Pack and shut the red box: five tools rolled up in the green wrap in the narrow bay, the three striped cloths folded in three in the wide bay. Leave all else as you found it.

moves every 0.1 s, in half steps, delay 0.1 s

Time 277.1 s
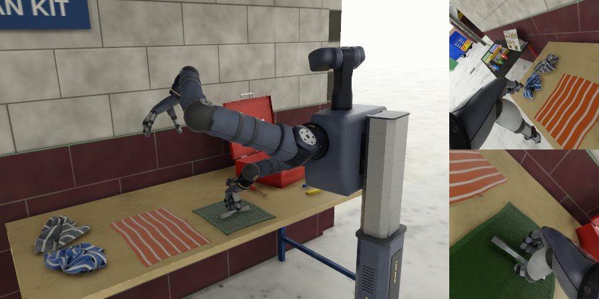C515 R503663621500600500438500578038t515521624i521574625m504574625r488574622l473576609e585615650 L442565574500600500598500518096t515512623i521394624m504394625r487393622l472396602e482539502

R548462540t500494500r500506500
R564480552
R572488559
R574490560e574490556
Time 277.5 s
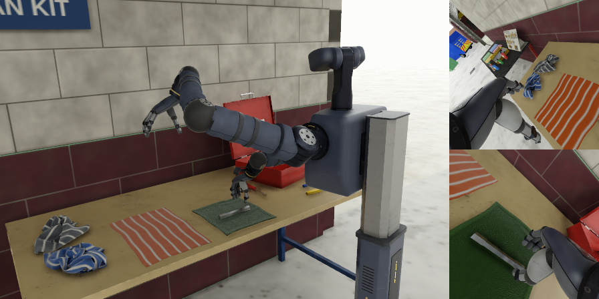C515 R513655629499600500438499578055t515512624i521582625m504582625r488582622l472584609e593612660 L442565574500600500598500518096t515512623i521394624m504394625r487393622l472396602e482539502

R575492558
R573492557
R572490559
R574490560e589478539
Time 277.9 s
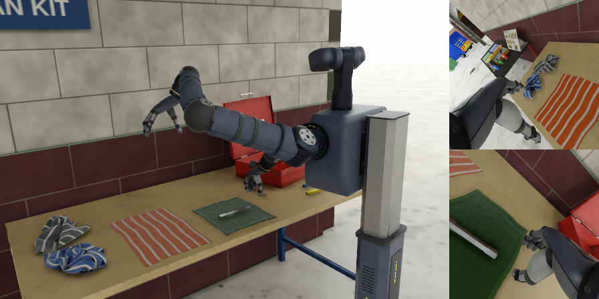C515 R529653642499600500438499578056t515512624i521582625m504582625r488583622l472584609e611610671 L442565574500600500598500518096t515512623i521394624m504394625r487393622l472396602e482539502

R574490560
R572490559
R572492559
R574492560501498498500
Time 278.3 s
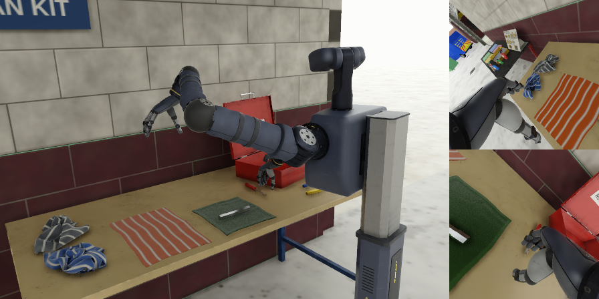C515 R545650655499600500438500578056t515512624i521582625m504582625r488583622l472584609e631605678 L442565574500600500598500518096t515512623i521394624m504394625r487393622l472396602e482539502

R574490560e599458510
R573490557e597452504
R573490557
R572490559
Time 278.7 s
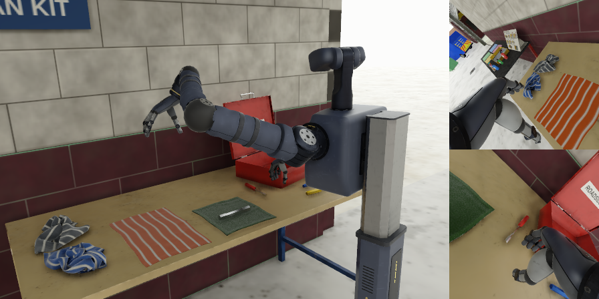C515 R561648668500600501437500578056t515512624i521582625m504582625r488583622l472584609e653597680 L442565574500600500598500518096t515512623i521394624m504394625r487393622l472396602e482539502

R574490560
R574490560
R572490559
R572490559
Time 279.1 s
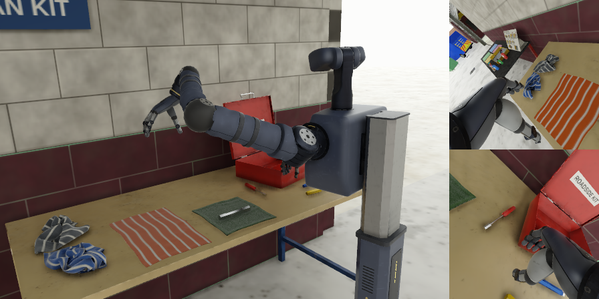C515 R578646681500600500437500577056t515512624i521582625m504582625r488583622l472584609e673587675 L442565574500600500598500518096t515512623i521394624m504394625r487393622l472396602e482539502

R574492560
R574492560
R572498559
R567506559
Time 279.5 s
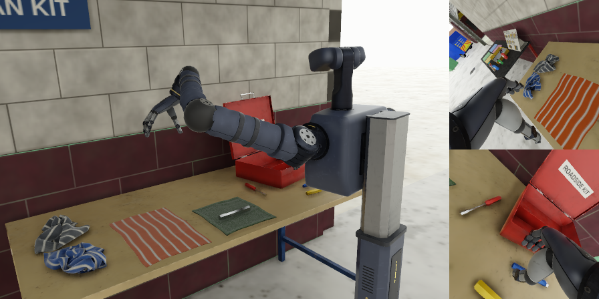C515 R594644694500600500437500577056t515512624i521582625m504582625r488583622l472584609e688577667 L442565574500600500598500518096t515512623i521394624m504394625r487393622l472396602e482539502

R561514555
R550518548
R539516537
R527510525500500500500
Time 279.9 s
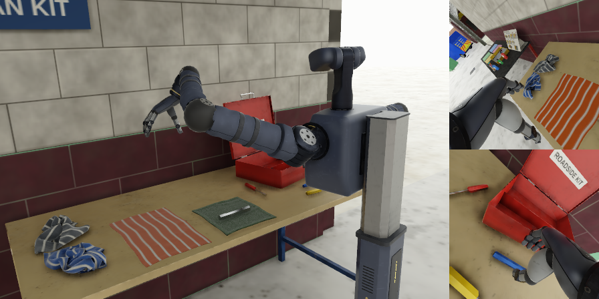C515 R607647706500600500437500577056t515512624i521582625m504582625r488583622l472584609e695572662 L442565574500600500598500518096t515512623i521394624m504394625r487393622l472396602e482539502

R513506513
hold
hold
hold
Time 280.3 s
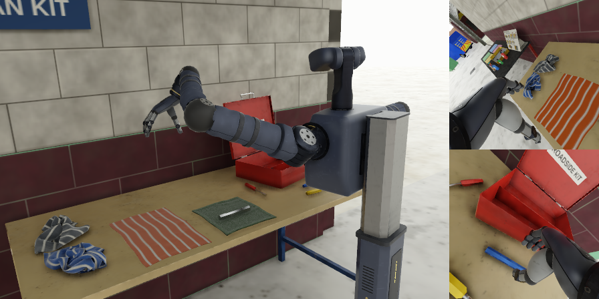C515 R611648709500600500437500577056t515512624i521582625m504582625r488583622l472584609e695571661 L442565574500600500598500518096t515512623i521394624m504394625r487393622l472396602e482539502

R500510500t500502500i500499500r500495500l500495500
R500522500t501510500i500495500m500498500
R501532503500498500500t500504500i500497500m500497500r500497500
R498536503t500507499i500496500r500499500
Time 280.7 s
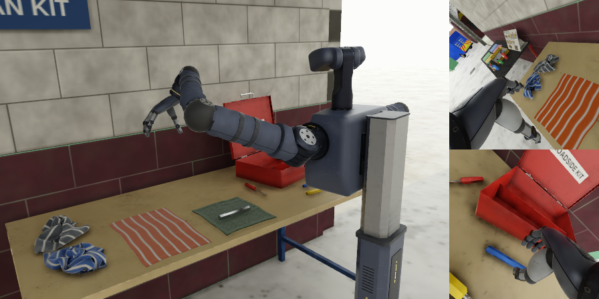C515 R611652709500600500437500577048t515517624i521579625m504581625r488578622l472580609e695571661 L442565574500600500598500518096t515512623i521394624m504394625r487393622l472396602e482539502

R500538504t501516497i500491499m500494499
R501540503t500501500i500499500m500499500
R501540503t500493501m500499500
R501538503500498500500
